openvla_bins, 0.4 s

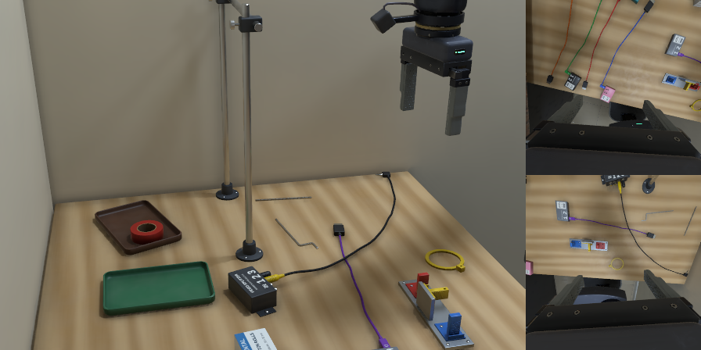R 248 -91 1029, 1 91 41, -36 -38 85, 110. L 364 100 679, 1 91 41, -36 -38 85, 110. Base. Camera 614, -1 -91 -41

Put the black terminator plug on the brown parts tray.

102 152 141 101 127 144 167 128 128 128 128 128 128 255 128 128 128
